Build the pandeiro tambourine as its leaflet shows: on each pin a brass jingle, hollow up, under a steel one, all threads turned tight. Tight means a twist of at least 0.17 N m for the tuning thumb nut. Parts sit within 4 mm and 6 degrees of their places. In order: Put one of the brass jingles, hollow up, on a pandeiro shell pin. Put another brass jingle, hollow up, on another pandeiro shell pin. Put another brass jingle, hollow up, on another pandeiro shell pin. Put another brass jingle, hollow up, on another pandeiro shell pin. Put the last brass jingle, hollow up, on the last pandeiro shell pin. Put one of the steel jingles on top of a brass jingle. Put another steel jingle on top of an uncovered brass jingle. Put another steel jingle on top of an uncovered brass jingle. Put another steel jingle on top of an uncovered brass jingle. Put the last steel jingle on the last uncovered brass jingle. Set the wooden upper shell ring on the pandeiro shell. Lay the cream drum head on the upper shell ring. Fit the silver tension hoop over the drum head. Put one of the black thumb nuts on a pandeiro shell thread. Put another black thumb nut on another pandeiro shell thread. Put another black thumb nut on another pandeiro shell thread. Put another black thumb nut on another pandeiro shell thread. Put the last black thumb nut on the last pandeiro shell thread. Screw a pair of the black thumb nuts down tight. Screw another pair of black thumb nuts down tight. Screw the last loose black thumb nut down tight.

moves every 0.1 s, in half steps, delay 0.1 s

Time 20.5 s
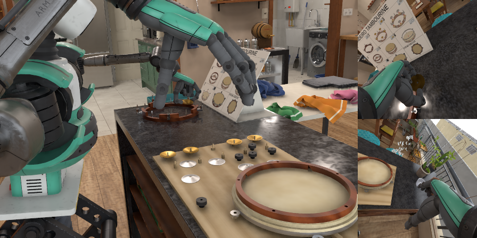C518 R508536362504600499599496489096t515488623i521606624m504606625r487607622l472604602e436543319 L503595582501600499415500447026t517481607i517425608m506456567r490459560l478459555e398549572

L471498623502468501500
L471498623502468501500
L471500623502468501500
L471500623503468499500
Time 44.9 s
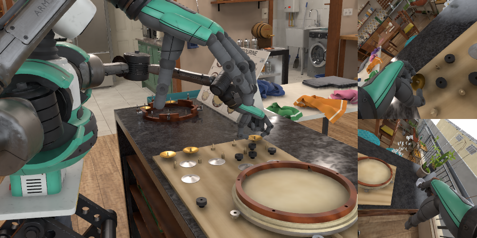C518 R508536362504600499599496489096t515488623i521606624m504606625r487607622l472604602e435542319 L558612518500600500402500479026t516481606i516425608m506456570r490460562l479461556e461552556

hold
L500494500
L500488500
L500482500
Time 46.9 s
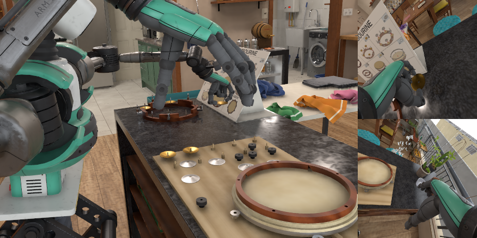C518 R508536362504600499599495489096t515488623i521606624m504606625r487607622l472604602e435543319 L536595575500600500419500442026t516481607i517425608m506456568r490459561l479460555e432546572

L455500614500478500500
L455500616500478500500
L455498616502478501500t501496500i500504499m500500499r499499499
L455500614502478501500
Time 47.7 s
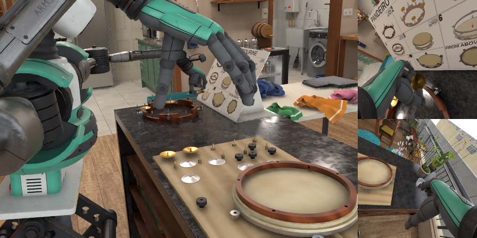C518 R508536362504600499599496489096t515488623i521606624m504606625r487607622l472604602e435542319 L516596624500600499442499418026t517481607i516425608m506456567r490458560l479460555e422547574

L483506550502490501500
L492502523
hold
L500500500
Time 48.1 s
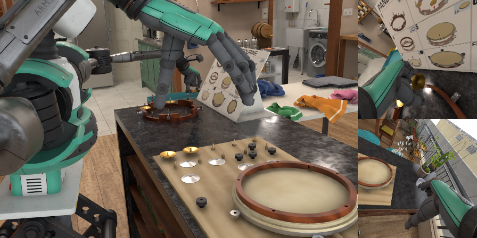C518 R508536362504600499599496489096t515488623i521606624m504606625r487607622l472604602e435542319 L512597633499600500448500415026t517481607i516425608m506456567r490458560l479460555e424548573

hold
hold
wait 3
L501516494
L501534489e499500502
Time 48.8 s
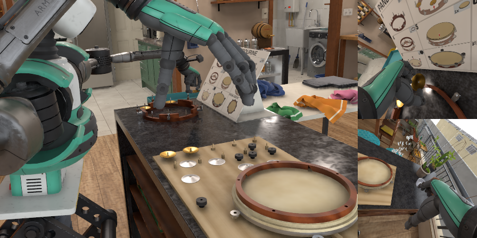C518 R508536362504600499599496489096t515488623i521606624m504606625r487607622l472604602e435542319 L512597633499600500448500415026t517481607i516425608m506456567r490458560l479460555e424548573

L502538492
L502532496
L500526496
L499518497
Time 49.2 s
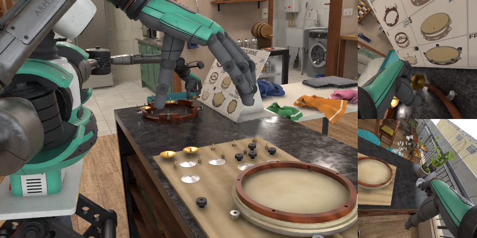C518 R508536362504600499599496489096t515488623i521606624m504606625r487607622l472604602e435542319 L513604632499600500448500415026t517481607i516425608m506456567r490458560l479460555e424548573

L500520500
L500524500
L500526500
L499526502
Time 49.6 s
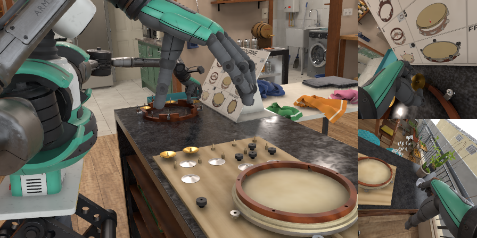C518 R508536362504600499599496489096t515488623i521606624m504606625r487607622l472604602e435542319 L513609632499600500448500415026t517481607i516425608m506456567r490458560l479460555e424549573

L498516499
hold
L500498500
hold
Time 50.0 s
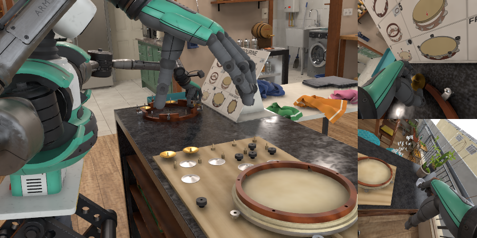C518 R508536362504600499599496489096t515488623i521606624m504606625r487607622l472604602e435542319 L513613632499600500448500415026t517481607i516425608m506456567r490458560l479460555e425550573

Lt500497499i501503499
Lt500499500i500501500
Lt500501500i500499500
Lt499502500
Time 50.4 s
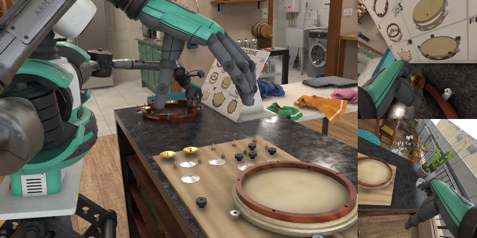C518 R508536362504600499599496489096t515488623i521606624m504606625r487607622l472604602e435542319 L513613632499600500448500415026t517481607i516425608m506456567r490458560l479460555e425550573

Lt500503501i500497500
Li499497501m500500502r500501502l500500501
Lt500502501m500500504r500500502l500501502
Lm500500505r500500502l500501504
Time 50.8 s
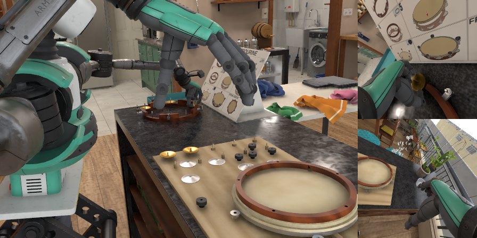C518 R508536362504600499599496489096t515488623i521606624m504606625r487607622l472604602e435542319 L513613632499600500448500415030t516484608i516422608m506456568r490459561l478460555e425550573

Lt499501500m500500505r500500502l501501503
Lr500500502
L500496500r500500502l501500501
L499480497500502500500r500500502
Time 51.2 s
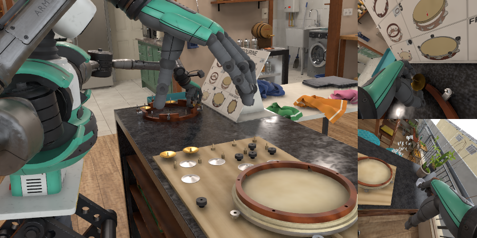C518 R508536362504600499599496489096t515488623i521606624m504606625r487607622l472604602e435542319 L513613632499600500448500415031t516485608i516421609m506456574r490459564l479461559e425550573

L499458493500504500500
L499440481500512500500r500501501
L497432467500520500500r500501501
L494442447500524500500
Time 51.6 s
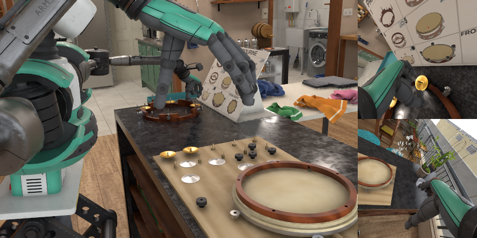C518 R508536362504600499599496489096t515488623i521606624m504606625r487607622l472604602e435542319 L513603629499600501442500418031t516485608i516421609m506456574r490459565l479461559e422549574

L495460427500528500500
L494478404500532500500
L494492384497534501500
L492500374497534501500
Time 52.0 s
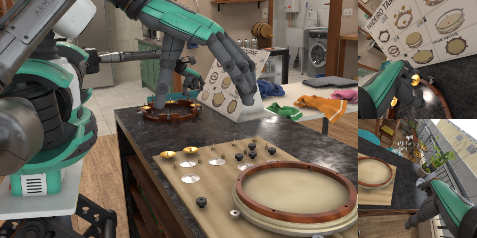C518 R508536362504600499599496489096t515488623i521606624m504606625r487607622l472604602e435542319 L512595611500600502426501433031t516485608i516421609m506456574r490460566l479461559e412547574

L490500373497534501500
L490500373497534501500
L492502374497534501500
L493502372497534501500
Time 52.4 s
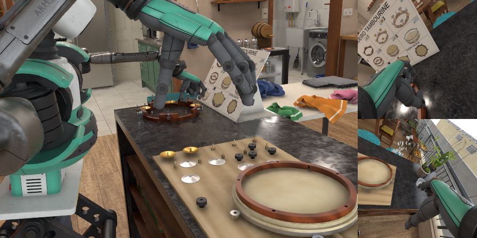C518 R508536362504600499599496489096t515488623i521606624m504606625r487607622l472604602e435542319 L510595584500600501412501453031t516485608i516421609m506456574r490460566l479461559e404547573

L493502372497536501500e494504499
L491502371497536501500e502506501
L491502371497534501500
L492500374497534501500
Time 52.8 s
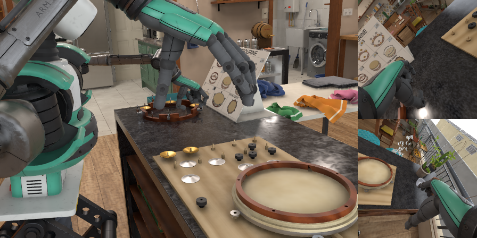C518 R508536362504600499599496489096t515488623i521606624m504606625r487607622l472604602e436543319 L508596557500600501403500477031t516485608i516421609m506456574r490460566l479461559e402547573

L492500374497534501500
L492500374498536499500
L492502374500536500500e550498504
L492504378499534502500e559494504
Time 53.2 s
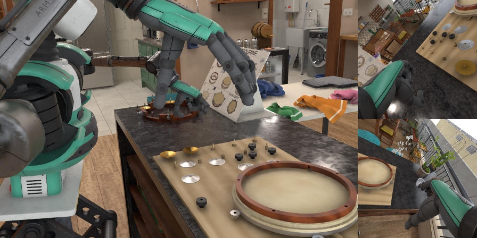C518 R508536362504600499599496489096t515488623i521606624m504606625r487607622l472604602e436543319 L507596530500600501400500503031t516485608i516421609m506456574r490460566l479461559e408548574

L493508385497532501500e564494500
L491518401498528499500
L494522418498524499500
L498524440498518499500
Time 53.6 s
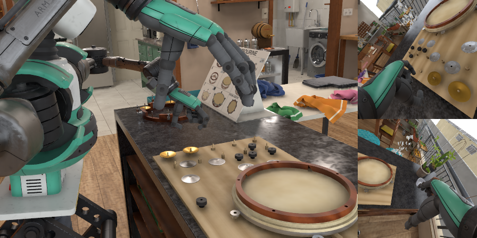C518 R508536362504600499599496489096t515488623i521606624m504606625r487607622l472604602e435542319 L506598506500600501403500525031t516485608i516421609m506456574r490460566l479461559e421547574

L497522458500514500500
L496514478
hold
hold
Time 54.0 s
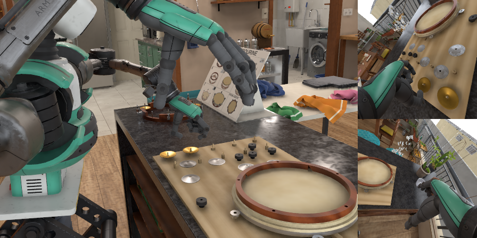C518 R508536362504600499599496489096t515488623i521606624m504606625r487607622l472604602e435542319 L505602499500600501406500533031t516485608i516421609m506456574r490460566l479461559e428548573

hold
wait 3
L502512501
L504526502
L504534502
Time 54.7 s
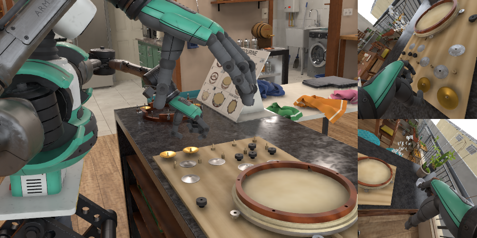C518 R508536362504600499599496489096t515488623i521606624m504606625r487607622l472604602e435542319 L505603499500600500406500533031t516485608i516421609m506456574r490460566l479461559e428549573

L501534503
L499530502498502499500
L499524502
L500514500500500500500
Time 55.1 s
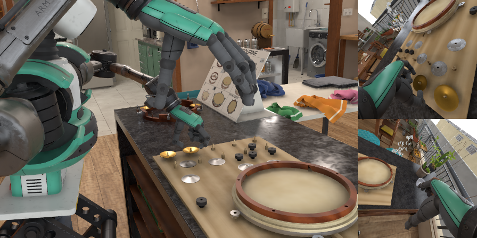C518 R508536362504600499599496489096t515488623i521606624m504606625r487607622l472604602e435542319 L506611499500600500406500534031t516485608i516421609m506456574r490460566l479461559e429551572

hold
hold
hold
Lt501495498i501505499
Lt502491498
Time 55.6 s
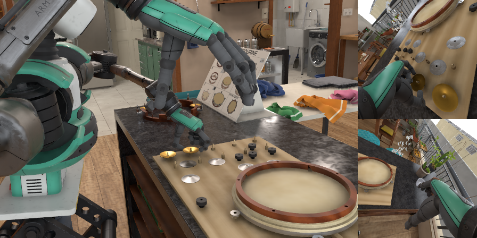C518 R508536362504600499599496489096t515488623i521606624m504606625r487607622l472604602e435542319 L506612499500600500406500534031t516485608i516421609m506456574r490460566l479461559e429551572

Lt501497499
Lt500500499
Lt499498499i500504498m500500499r500500499l500500499
Lt499497499m500500497r500500497l500500498
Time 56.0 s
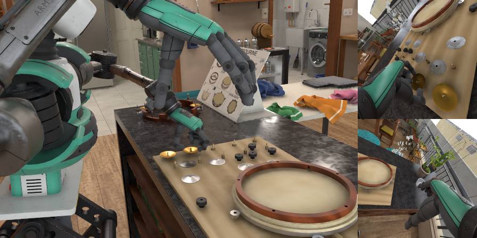C518 R508536362504600499599496489096t515488623i521606624m504606625r487607622l472604602e435542319 L506612499500600500406500534026t517481607i516425608m506456574r490460566l479461559e429551572

Lt500495500i501504499l500500497
Lm500500497r500500497
Lt501495499i501505499m500500497r500500497l501499497
Lt500496499i500504499m500500497
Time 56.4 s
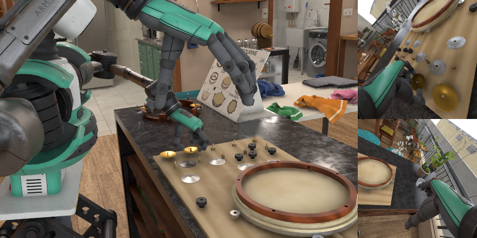C518 R508536362504600499599496489096t515488623i521606624m504606625r487607622l472604602e435542319 L506612499500600500406500534025t516481607i517425607m506456571r490460563l479461556e429551572

hold
L500496500t500496499m500500498r500499499l500499499
L500488500
L500482500
